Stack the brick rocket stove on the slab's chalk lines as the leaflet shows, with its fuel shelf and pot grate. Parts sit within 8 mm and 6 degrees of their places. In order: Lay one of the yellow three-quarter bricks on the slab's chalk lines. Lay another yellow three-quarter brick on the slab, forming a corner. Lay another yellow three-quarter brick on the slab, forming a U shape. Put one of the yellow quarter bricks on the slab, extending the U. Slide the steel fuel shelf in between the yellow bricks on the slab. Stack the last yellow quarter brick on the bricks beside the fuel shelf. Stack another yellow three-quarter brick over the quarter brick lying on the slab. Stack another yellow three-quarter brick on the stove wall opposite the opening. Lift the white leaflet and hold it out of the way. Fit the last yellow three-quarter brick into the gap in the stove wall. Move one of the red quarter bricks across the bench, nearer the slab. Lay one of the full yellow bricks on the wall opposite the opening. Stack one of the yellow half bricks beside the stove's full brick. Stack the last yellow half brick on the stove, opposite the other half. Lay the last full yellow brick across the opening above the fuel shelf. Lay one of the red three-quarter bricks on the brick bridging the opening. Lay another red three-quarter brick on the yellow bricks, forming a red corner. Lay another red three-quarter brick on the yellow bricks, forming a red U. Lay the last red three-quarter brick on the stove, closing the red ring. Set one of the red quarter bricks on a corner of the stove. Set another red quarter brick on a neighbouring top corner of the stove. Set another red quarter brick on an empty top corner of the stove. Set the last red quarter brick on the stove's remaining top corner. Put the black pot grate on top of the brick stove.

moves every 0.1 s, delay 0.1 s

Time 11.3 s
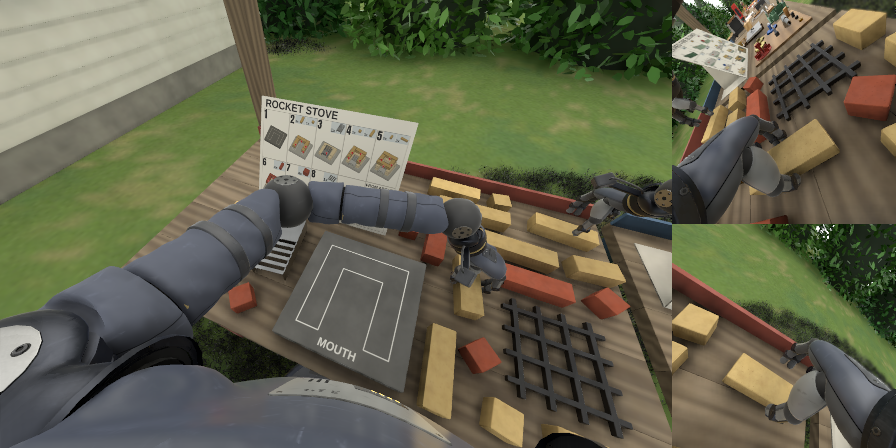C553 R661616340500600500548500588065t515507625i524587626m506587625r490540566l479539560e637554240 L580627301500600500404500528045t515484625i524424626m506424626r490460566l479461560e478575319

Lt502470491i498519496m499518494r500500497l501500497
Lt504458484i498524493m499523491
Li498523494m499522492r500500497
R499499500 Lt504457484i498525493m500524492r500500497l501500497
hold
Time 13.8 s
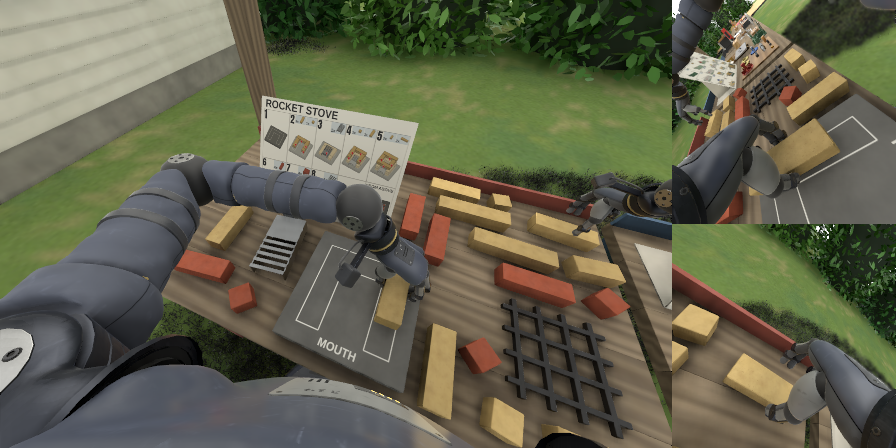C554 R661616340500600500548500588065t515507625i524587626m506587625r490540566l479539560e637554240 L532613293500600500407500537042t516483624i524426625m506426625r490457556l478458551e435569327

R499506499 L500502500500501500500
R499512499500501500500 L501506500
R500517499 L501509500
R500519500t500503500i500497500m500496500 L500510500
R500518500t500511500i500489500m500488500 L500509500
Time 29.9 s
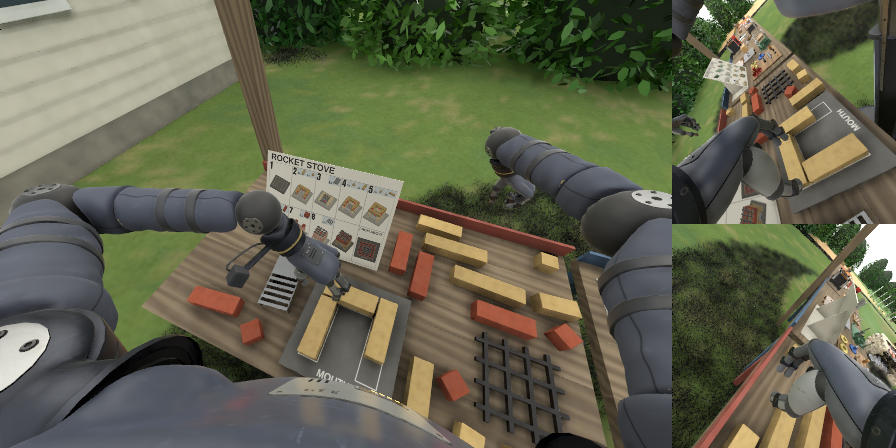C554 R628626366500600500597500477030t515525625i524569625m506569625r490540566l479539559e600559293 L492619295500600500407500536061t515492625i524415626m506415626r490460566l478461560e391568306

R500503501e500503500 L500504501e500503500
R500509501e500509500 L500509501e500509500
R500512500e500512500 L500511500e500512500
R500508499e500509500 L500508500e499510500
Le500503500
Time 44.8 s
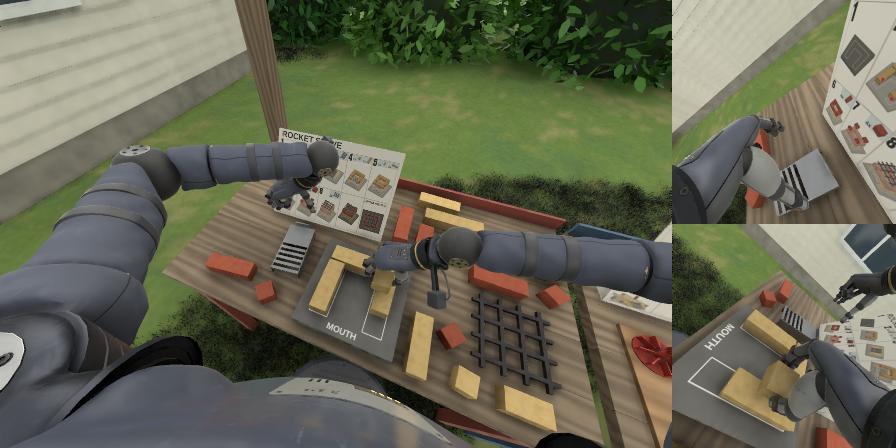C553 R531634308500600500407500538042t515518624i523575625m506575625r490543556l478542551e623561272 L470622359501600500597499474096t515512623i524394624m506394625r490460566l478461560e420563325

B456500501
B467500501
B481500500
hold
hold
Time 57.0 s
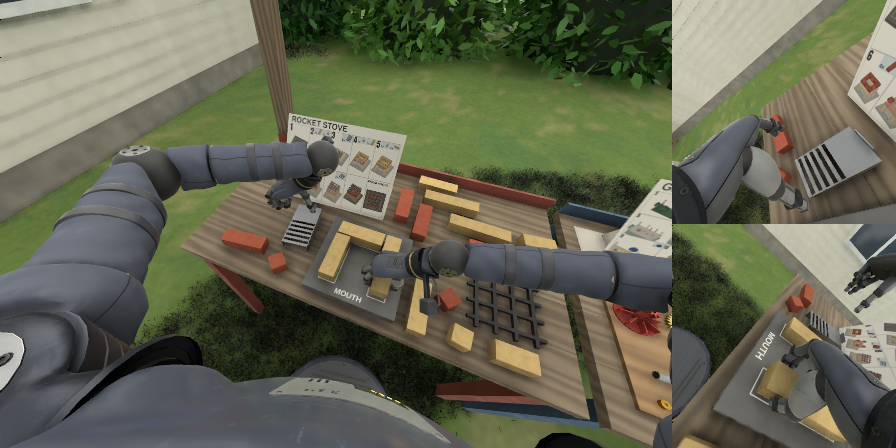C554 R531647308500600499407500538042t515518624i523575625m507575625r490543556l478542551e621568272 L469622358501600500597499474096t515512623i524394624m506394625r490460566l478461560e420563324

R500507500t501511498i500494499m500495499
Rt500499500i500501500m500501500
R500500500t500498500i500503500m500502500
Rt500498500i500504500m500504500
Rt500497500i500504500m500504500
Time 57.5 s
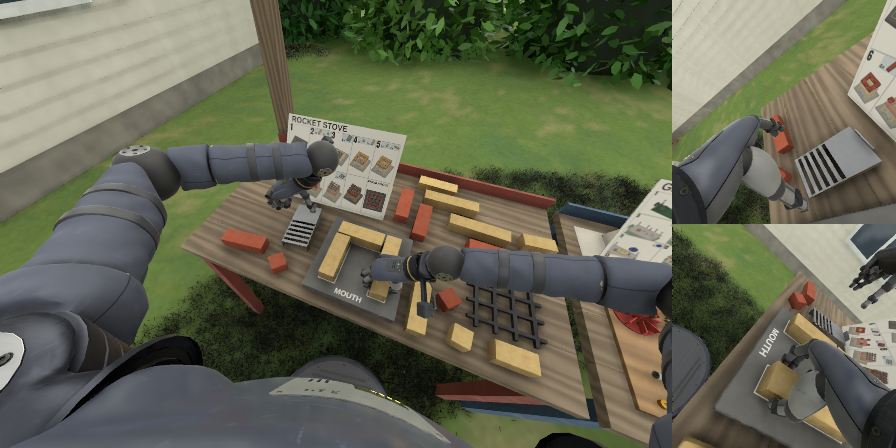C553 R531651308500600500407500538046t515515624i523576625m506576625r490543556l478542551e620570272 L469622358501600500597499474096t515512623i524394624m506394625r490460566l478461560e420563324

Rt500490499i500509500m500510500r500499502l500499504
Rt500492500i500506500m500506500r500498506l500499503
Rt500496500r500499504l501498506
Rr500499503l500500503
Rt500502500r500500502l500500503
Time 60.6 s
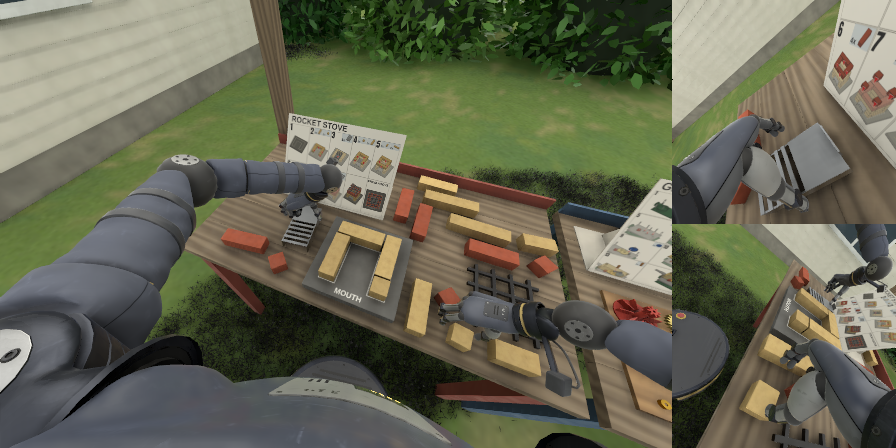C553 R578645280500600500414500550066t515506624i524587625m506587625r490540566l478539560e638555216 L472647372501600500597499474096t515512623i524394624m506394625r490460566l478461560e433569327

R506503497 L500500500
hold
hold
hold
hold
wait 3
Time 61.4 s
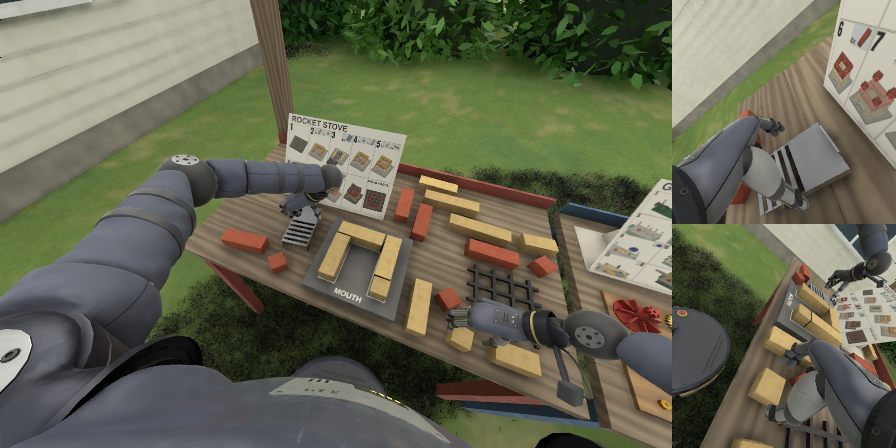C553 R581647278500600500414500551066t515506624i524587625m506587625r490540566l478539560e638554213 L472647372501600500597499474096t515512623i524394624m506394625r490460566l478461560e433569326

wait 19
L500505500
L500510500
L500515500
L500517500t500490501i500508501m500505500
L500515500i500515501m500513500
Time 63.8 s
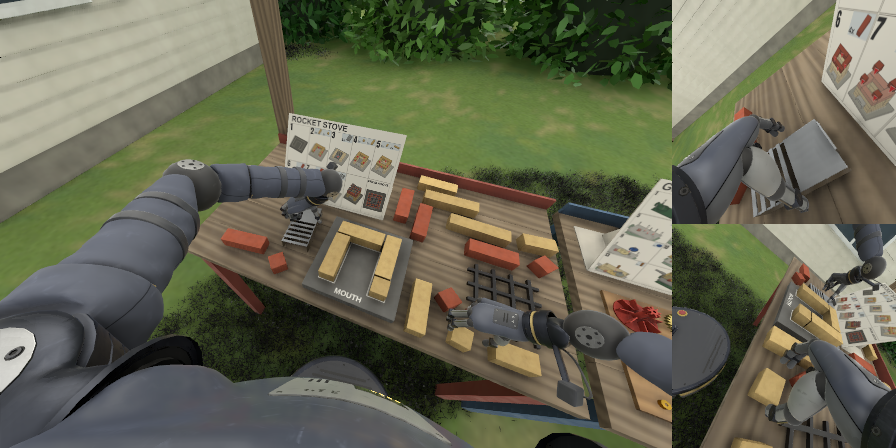C553 R581647278500600500414500551066t515506624i524587625m506587625r490540566l478539560e638554213 L472652372501600500597499474096t515512623i524394624m506394625r490460566l478461560e434572326

L500512500t500490501i500510501m500513500
L500507500t500497500i500503500m500506500
L500505499t500488501i500506501m500503500l501500499
Lt501470500i499516501m500512500r500500498l501499498
L500502500t502453496i499525501m500521499r500500497l501500497
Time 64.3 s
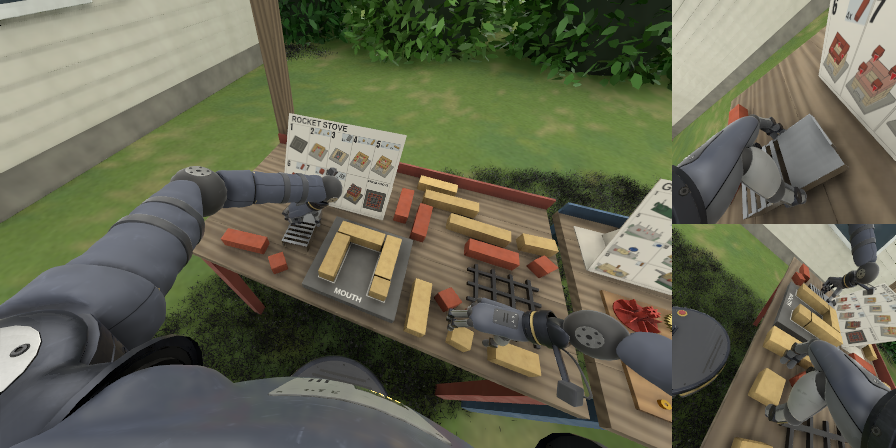C553 R581647278500600500414500551066t515506624i524587625m506587625r490540566l478539560e638554213 L472657372501600500597499474086t515504624i524403625m506403625r490460566l479461560e436575326

Lt502449494i498528500m500525498l501500497
Lt502451494r500500497l501500497
Lt502452494i498527500m499523498r500500497
Lt503451494m499523498l500500498
L500501500t503449492i499528499m499525497r500500497l500500498
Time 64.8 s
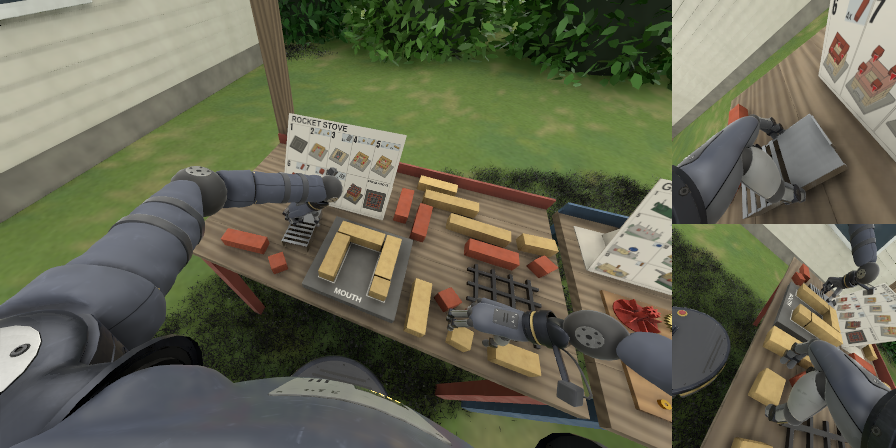C553 R581647278500600500414500551066t515506624i524587625m506587625r490540566l478539560e638554213 L472656372501600500597499474083t515503624i524404625m506404625r491460561l480461555e436575326

L499495500
L500487499t503448492m500525497r499500497l500499498
L501473499500502500500e491482503
L502462496500505500500
L504456492500511500500i498529499r500499499l500499499
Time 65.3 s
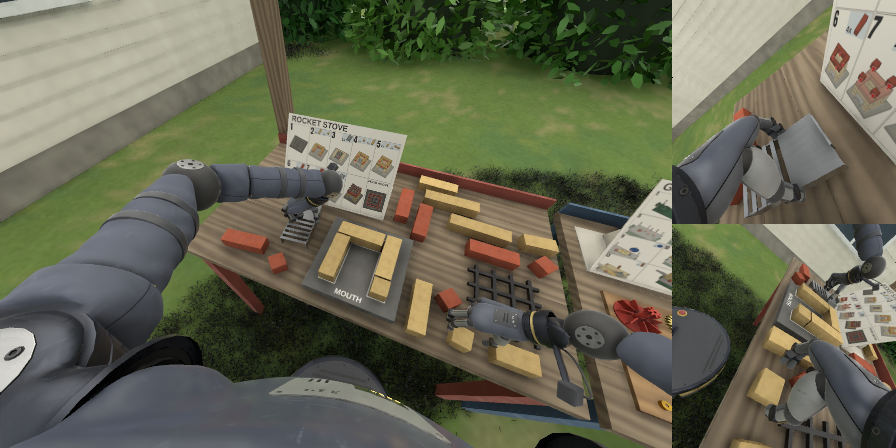C554 R581647278500600500414500551066t515506624i524587625m506587625r490540566l478539560e638554213 L473649371501600500596499472083t515502624i524404625m507404625r490460558l479460553e434572325

L506458487500517500500
L509466483500524500500
L512476479500529500500t503449492r500499499l500499499e482481498
L513482476500532500500e483483497
L513485475500533500500e483484496
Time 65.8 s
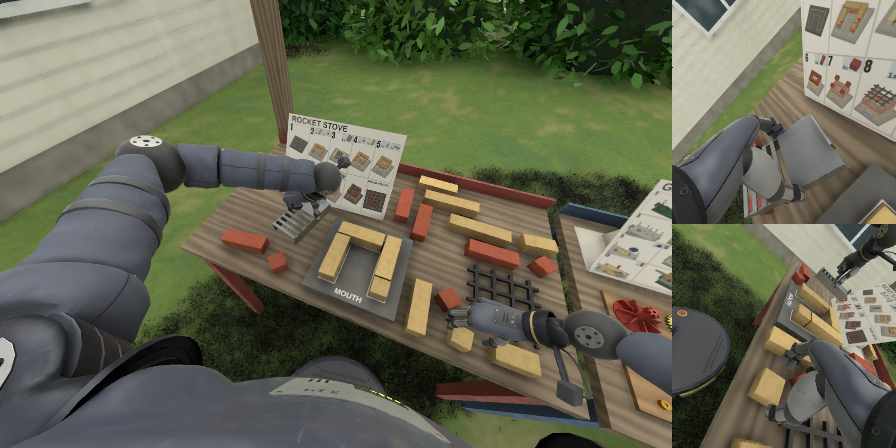C554 R581647278500600500414500551066t515506624i524587625m506587625r490540566l478539560e638554213 L478632362501600500576499435083t515502624i524404625m507404625r490459557l478459551e424560326

L513489475500534500500r500499499e484488495
L513492476500534500500e484492494
L513495476499533500500e485492494
L513496476500533500500e485491494
Re500499501 L513496475500534500500e484493493
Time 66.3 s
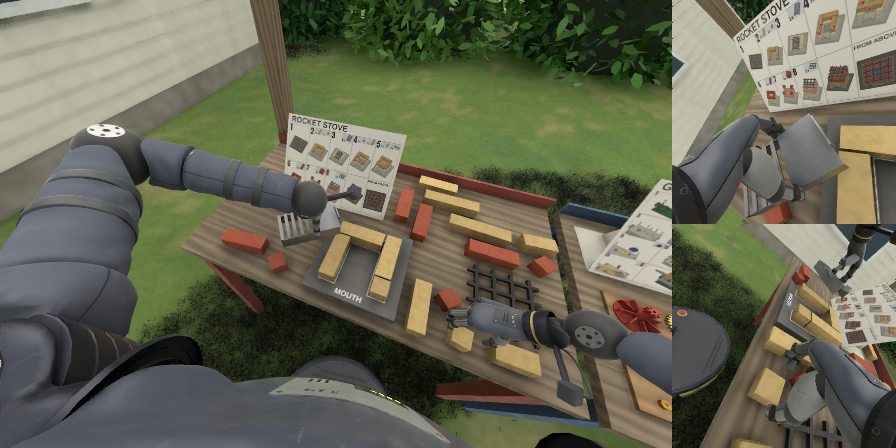C554 R581647278500600500414500551066t515506624i524587625m506587625r490540566l478539560e638554213 L485628349500600499521499402083t515502624i524404625m507404625r490458556l478458551e414553323

L513496475500534500500e485495492
L513497476500533499500e487492493
L512499475499533500500
L513498476499534500500
L514499476500534499500
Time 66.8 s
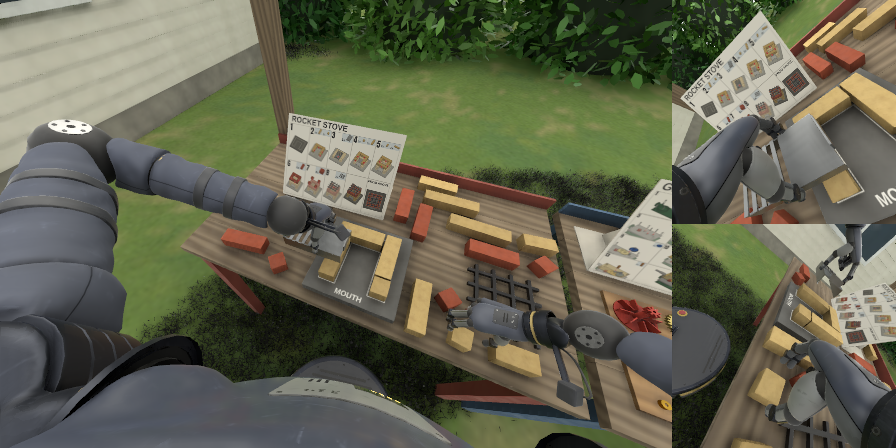C554 R581647278500600500414500551066t515506624i524587625m506587625r490540566l478539560e638554213 L492627335499600499457499410083t515502624i524404625m507404625r490458556l478458551e406550319

L513500475500533499500e496490497
Re500500501 L513500476500533500500e502487501
Re500501500 L513501476500534500500e507486503
L513503476500534500500
L513505476500533500500e515488507
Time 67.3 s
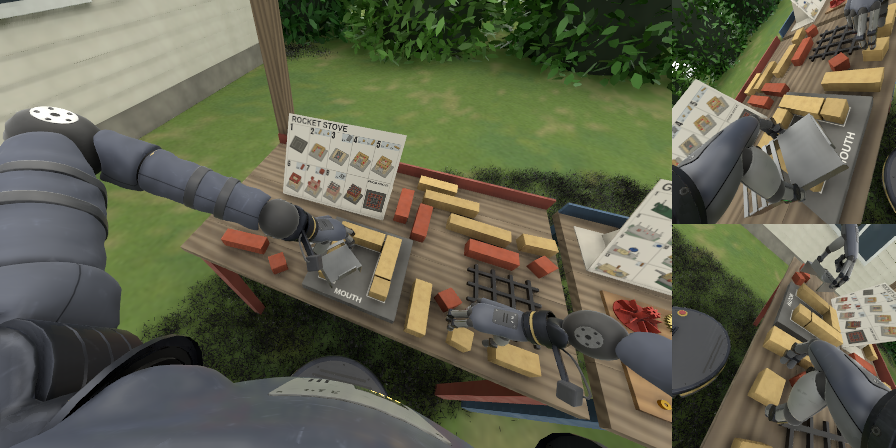C554 R581647278500600500414500551066t515506624i524587625m506587625r490540566l478539560e638554213 L499629322499600500411499455083t515502624i524404625m507404625r490458556l478458551e405545319

L513506476499533500500e518494508
L513508475499534500500t504449492r499499500e524494510
L513509476500533500500e531489512
L512508480501529500500e531490511
L510506484501524499500e522501507
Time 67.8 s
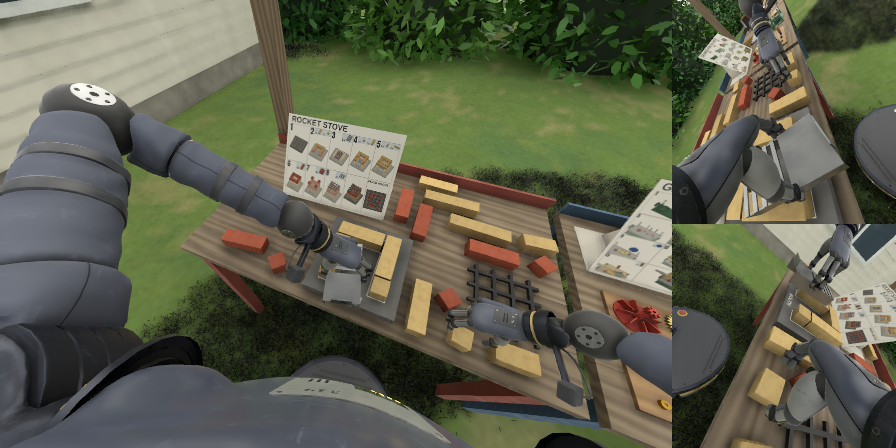C554 R581647278500600500414500551066t515506624i524587625m506587625r490540566l478539560e638554213 L506634308499600500401499516083t516502624i524404625m507404625r490457556l478458551e417540324

L506504488500517499500e509508504
L503501492500510500500e502510502
L501500495500505500500e500506501
hold
hold
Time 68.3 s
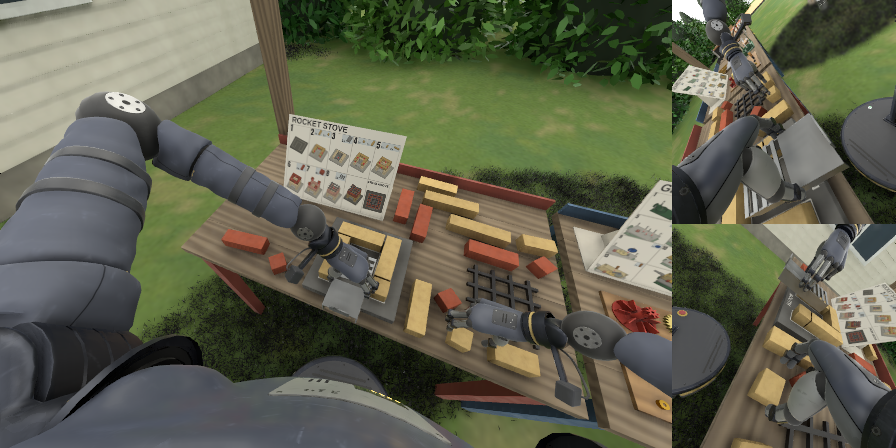C554 R581648278500600500414500551066t515506624i524587625m506587625r490540566l478539560e638554214 L509637304499600500408499538083t516502624i524404625m507404625r489457556l478458551e424544326

L500498500
hold
R499500500
R499505500 L499503500
R500512499 L498508500e495512499
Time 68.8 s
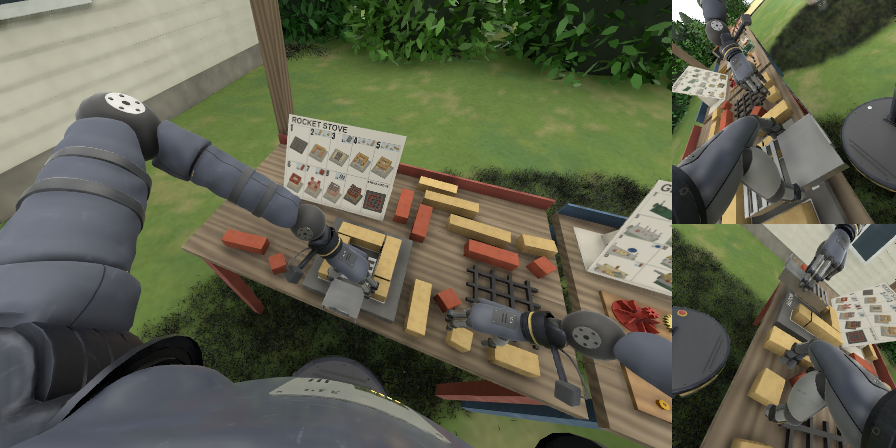C554 R581649278500600500414500551066t515506624i524587625m506587625r490540566l478539560e638554214 L509637304499600500408499538083t516502624i524404625m507404625r489457556l478458551e423544326

R500517500e502505511 L499513500e494521498
R500519500t500505500i500496500m500496500e501504515 L500516500e495524498
R500517501t500513500i500488500m500488500e500505513 L500517500
R500515499i500488500m500488500e500506509 L499516500e499520498
R500508499t500511500i500488500m500488500 L500512499e498517498
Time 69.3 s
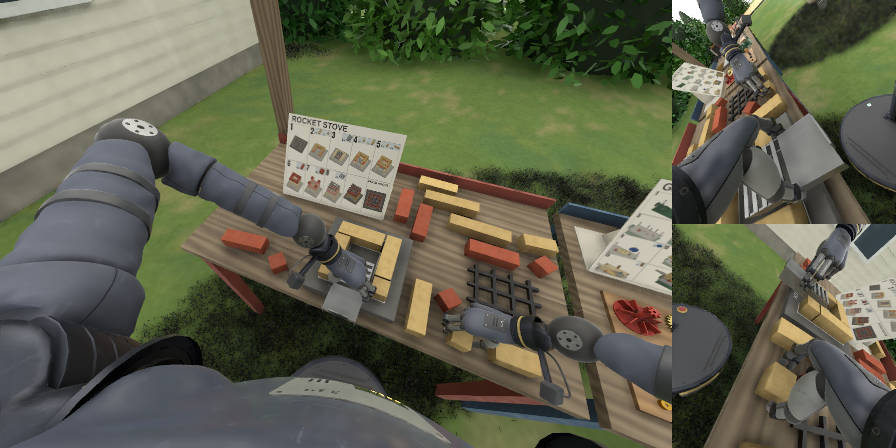C554 R581657278500600500414500551051t515514624i524580626m506580625r490540566l478539560e639557219 L509645304499600500408499538083t516502624i524404625m507404625r489457556l478458551e422553326

R500504499t500499500i500500499m499500500 L500510499t502462498i498522501m499519499e497513498
Rt501515498i499494499m500494498r500501499l501500499 L500505500t500487501i499507501m500507500
Rt503532491i499486497m499487495r500500497l501500497 Lt500501500i500499500m500499500
Rt504543484i498479495m500480493 L500501500t500502500i500498500m500498500
Rt504541485i498479495r500500497 Lt500503500i500497500m500497500
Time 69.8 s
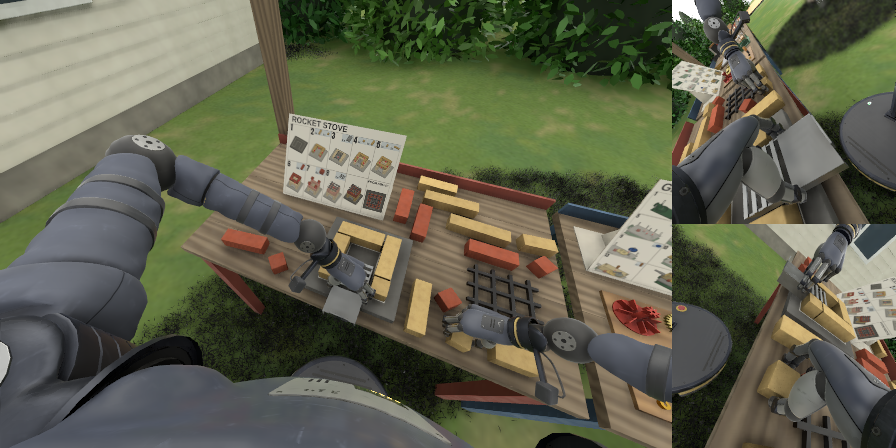C553 R581659278500600500414500551042t515519624i524576625m506576625r490540564l479539558e639558222 L509649304499600500408499538087t516505624i524403625m506402625r489457556l478458551e421559325

Rt504543483i498476494m499477492r500500497l501500497 Lt500503500i500496500m500496500
Lt500507499i500494500m500492500r500501502l501502502
Rr500500497 Lt499506499r500502506l501503503
Rr500500497l500500498 Li500496499r500501504l500501504
Lr500501503l500501503
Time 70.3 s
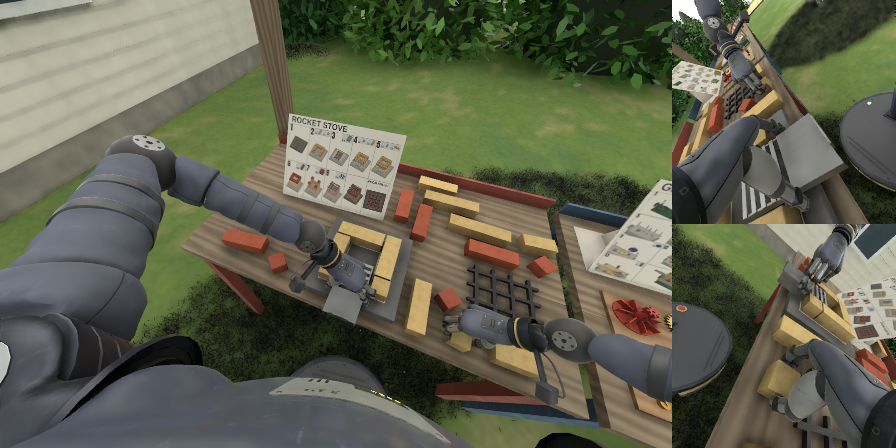C553 R581659278500600500414500551041t515519624i524576625m506576625r490540560l479539554e639558221 L509649304499600500408499538096t516512623i524395625m506394625r490459560l479461553e421559325

L499500499i500499500r500500502
Rt505542483r500501498l500501499 L497500494l501500502
L495499488r500500502l501500502
L491499477r500500502
Ri498476494r499501499l500501499 L487500467r500500502l500500502
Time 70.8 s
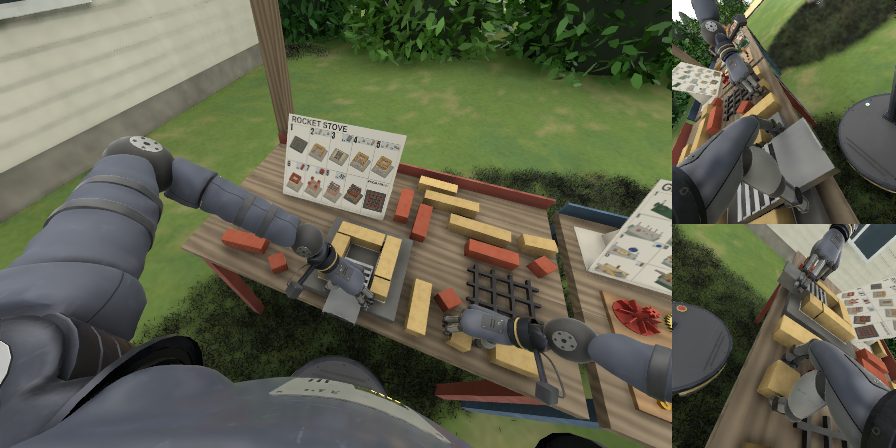C554 R581659278500600500414500551041t515519624i524576625m506576625r490540557l479540552e639558221 L507649300499600500408499538096t515513623i524394624m506394625r490459563l479461557e420559325

L485500464r500500502
L485500466t500496501i500507501m500504500r500501502l500500502
Rt505543483r500502499l500501499 L489500474t500488501i500515501m500512500
L494500484t500489501i500514501m500512500
L498500493500502500500t500487500i500512500m500512500
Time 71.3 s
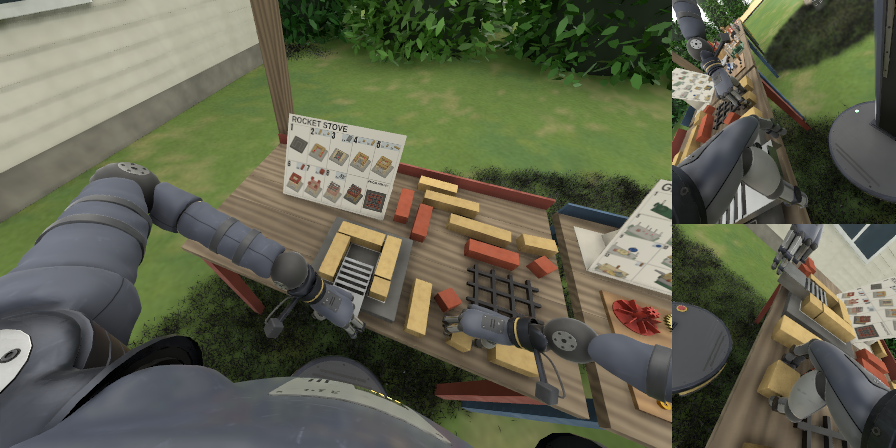C553 R581659278500600500414500551041t515519624i524575625m506576625r490542556l478541551e639558221 L500649283499600500407499538087t515505624i524405626m506401625r490460566l478461559e411568320

L500501499500504500500t500488500i500511500m500512500
L501501502500506500500t500488500i500504500m500512500
L501501502499506500500t500493500i500505500m500505500
L501501502500504500500t500499500i500501500
L500500501500502500500t500491500i500506500m500503500r500500499l501500499
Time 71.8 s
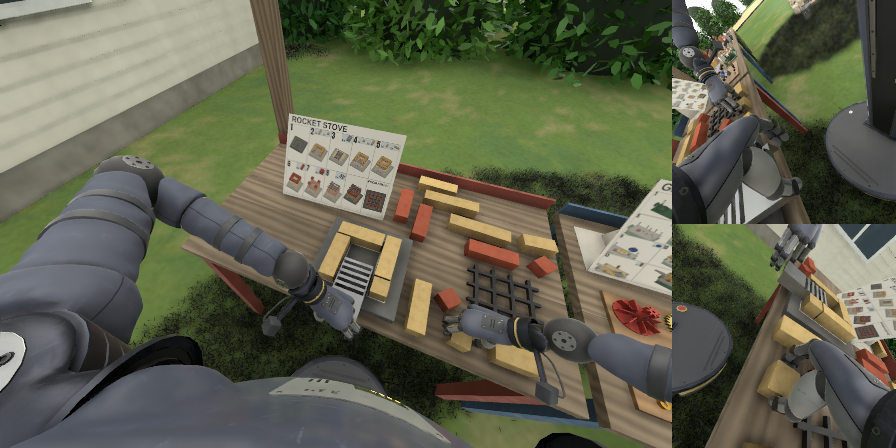C553 R581659278500600500414500551041t515519624i524575625m506576625r490543556l478542551e639558221 L500650283500600500411500545059t515490624i524415626m506416625r490460566l478461559e413566321

L500500502t500498500i500501500m500503500r500500501l501500500
L502500504500501500500t500490499i500505499m500506499r500500499l501500499
L503500507t500503500i500499500m500501500r500500501l500500501
L504500510e503497502
L506500513e502500501
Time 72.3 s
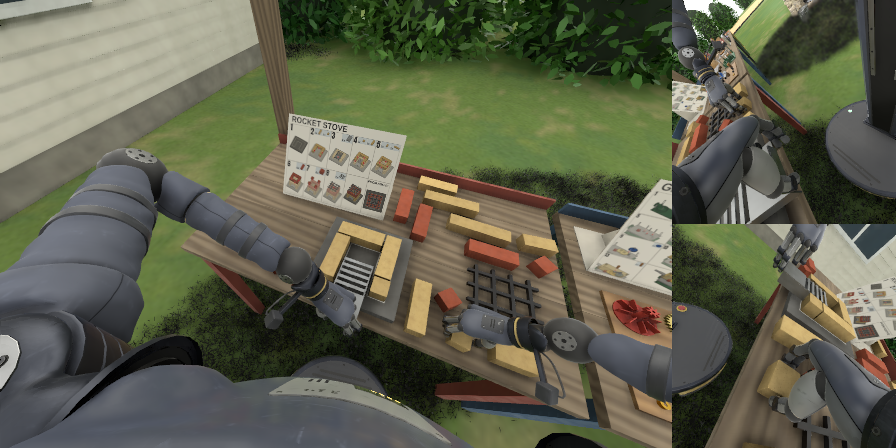C553 R581659278500600500414500551041t515519624i524575625m506576625r490543556l478542551e639558221 L501650286500600500412499547050t515484624i524420625m506420625r490460566l479461559e415563323

L507500517m500499500e505498502
L508500520t498503500m499498500e507493504
L508500520e510491505
L508500519t497502500e509494504
L507500518e505495503
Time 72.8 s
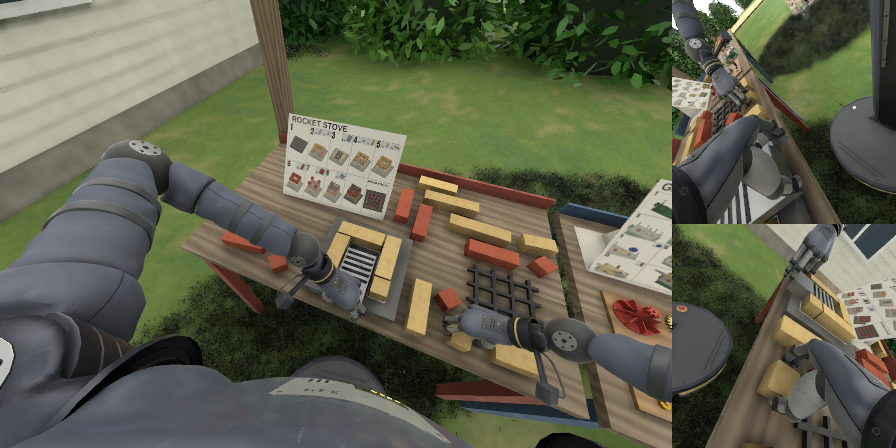C553 R581659278500600500414500551041t515519624i524575625m506576625r490543556l478542551e639557221 L505650295499600500412499547055t516488624i524419626m506418625r490460566l479461560e419561324

L506499515
L505499513t497501500
L504500509
L502500505
L500499501t498500500
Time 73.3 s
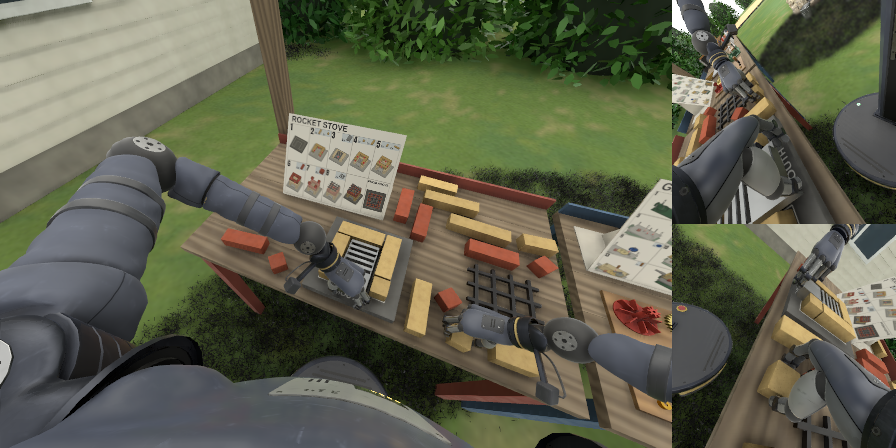C553 R581659278500600500414500551041t515519624i524575625m506576625r490543556l478542551e639557221 L507650301500600500412500547056t515489624i524419626m506418625r490460566l479461560e421560325

L499498498m500500501
L499498497t499499500
Lt500499500m501501500
Lt501499500
hold
R500499500 L500499500
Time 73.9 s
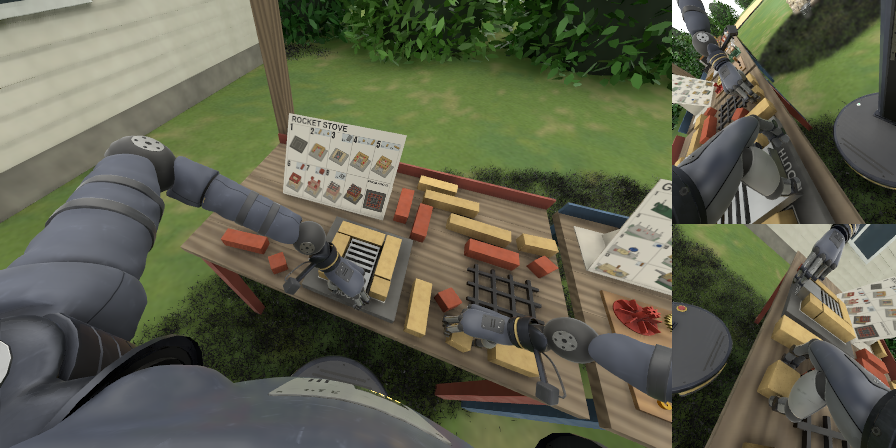C553 R581659278500600500414500551041t515519624i524575625m506576625r490543556l478542551e639557221 L507649301500600500412499547055t514489624i524419626m507418626r490460566l479461560e421559325

R500493500 L500494500t501500500
R499484501 L500487500
R497473503500502500500 L499478500
R493463507500504500500m500478493 L499472502t500504500i500495500m500496500
R484459516500509500500 L497471508t500505500i500494500m500494500e492481498
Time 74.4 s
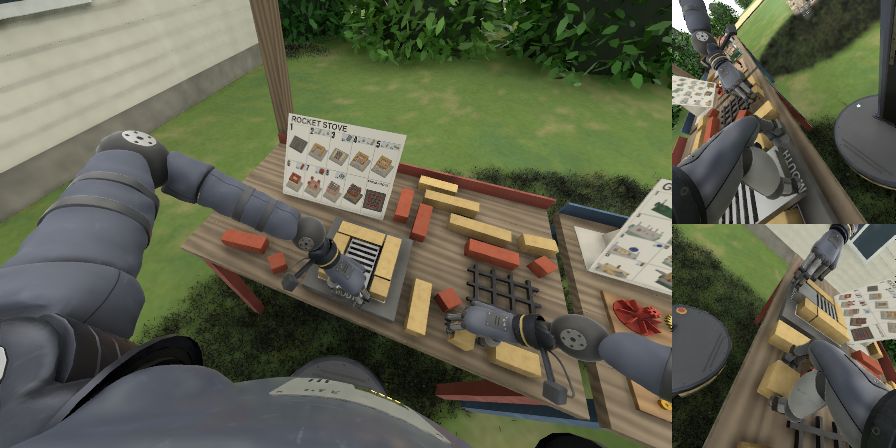C554 R580652278500600500415500552041t515519624i524575625m506576625r490543556l478542551e638555217 L507643301500600500412499547055t515488624i524419626m507418625r490460566l479461560e419556325

R476462524500514499500 L495473517
R471472528499516499500t504542484 L494482525
R469482529499517500500 L492491529
R468487529500518501500t504540485i497477494m499479493 L491495530
R464489529500520500500 L490495537
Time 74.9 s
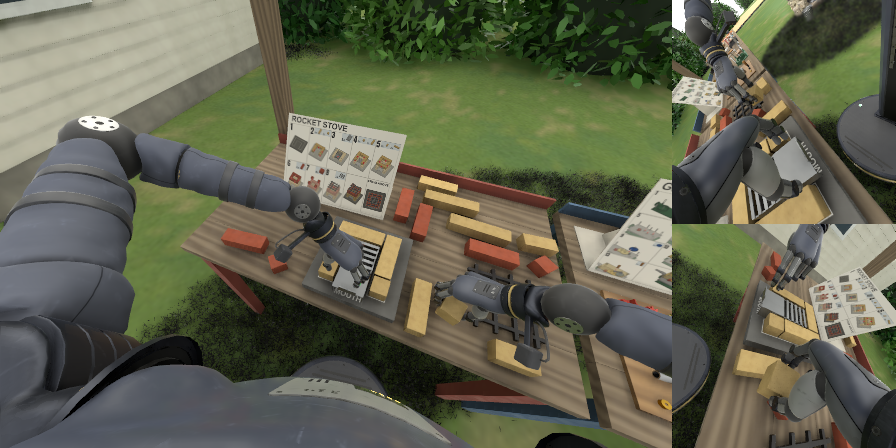C553 R568635291501600499430501571041t515519624i524575625m507576625r490543556l478542551e639555225 L504631311500600500412500547065t515493624i524413626m507413625r490460566l479461560e412551323

R459489530501522500500 L488496545
R453490532501524500500 L486499551e499506499
R446492533500527501500 L485501557e505506502
R440496532500529501500 L484504561e511508505
R437501528501530500500 L484507560e515511506
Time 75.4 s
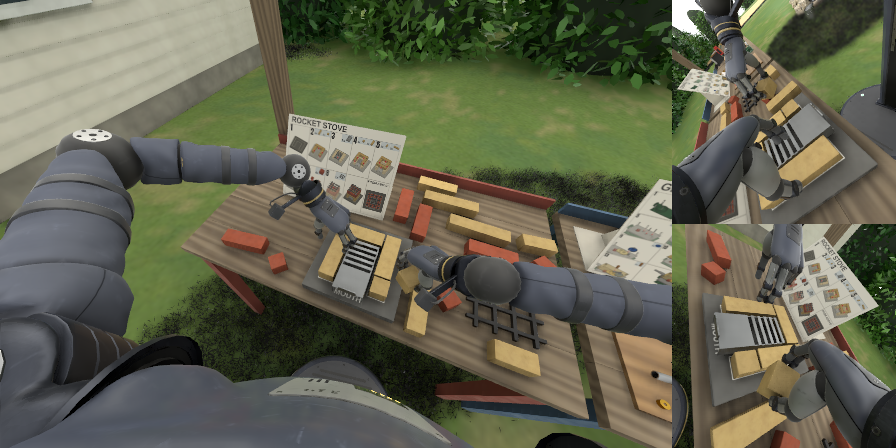C553 R544630308500600499466501594042t515519624i523575625m507576625r490543556l478542551e628568260 L498630337500600500412500547065t515493624i524413626m507413625r490460566l479461560e410555322

R436504523501530499500 L485507555e520512508
R435507518500529500500 L487507546e520511507
R438510513500526500500 L490506535e520509507
R446511509500522499500 L493505523
R459510505500517500500 L497503513
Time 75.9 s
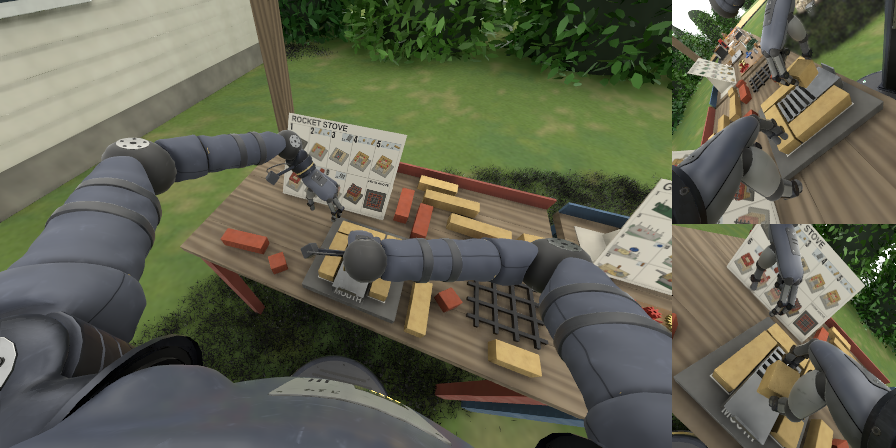C554 R509633320499600500519501598042t515519624i523575625m507576625r490543556l478542551e586585292 L490634364500600499412500547065t515493624i524413626m507413625r490460566l479461560e420561325

R473507502500511500500 L499502505
R485503501501506500500
R494501501
hold
hold
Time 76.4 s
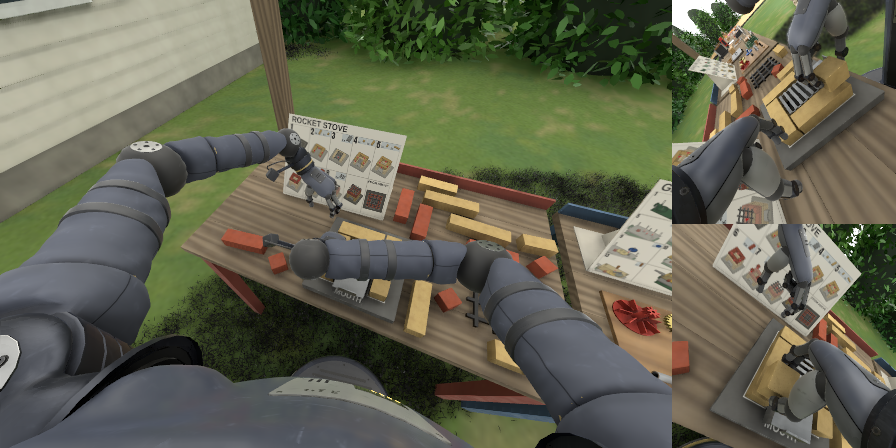C554 R495636322500600500538500592042t515519624i523575625m507576625r490543556l478542551e567591294 L490635368500600500412500547065t515493624i524413626m507413625r490460566l479461560e423562325

R500502500500500500500
R499505500500501500500
R499507500
R499508500e499501500
R500508500e500500501
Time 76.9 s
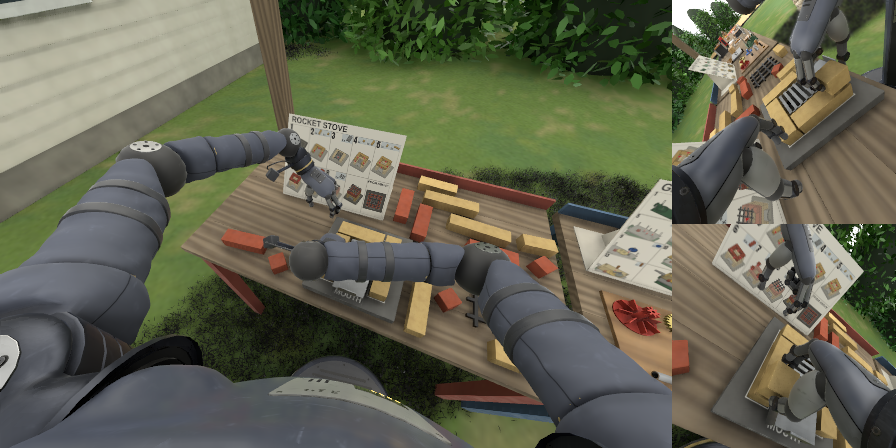C554 R495639323500600500539500592042t515519624i523575625m507576625r490543556l478542551e566592294 L490635368500600500412500547065t515493624i524413626m507413625r490460566l479461560e423562325

R500506500t503531491i498483497m499484496 L500499500500501500500
R500503500t501511498i499494499m500494499
R500501499t500499500i500501500m500501500
Rt500498500i500502500m500502500 L500500499
Rt500497500i500503500m500503500
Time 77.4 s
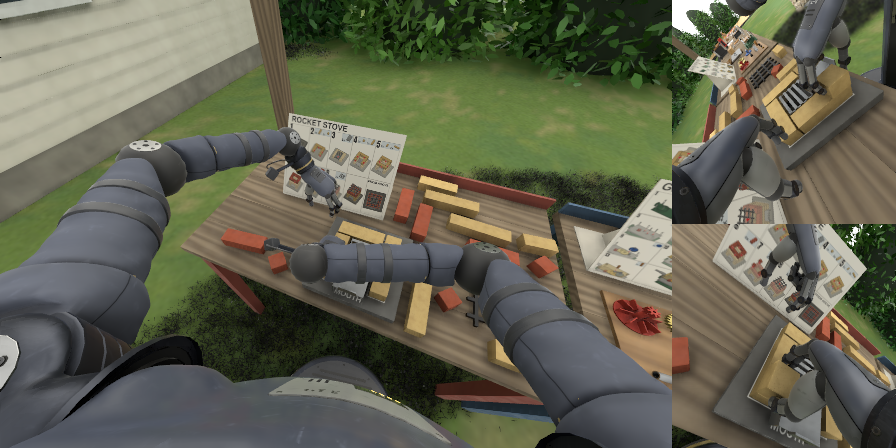C553 R495641323500600500539500592045t515517624i523577625m507577626r490543556l478542551e566592294 L489635368500600500412500548065t515493624i524413626m507413625r490460566l479461560e423562326

Rt500497500i500504500m500504500
Rt500489500i500510500m500510500r500500503l500499504
Rt500492500i501507500m500507500r500499504l500499503
Rt500495500i501503500m500503500r500498507l501498506
R500499500r500499504l501499503
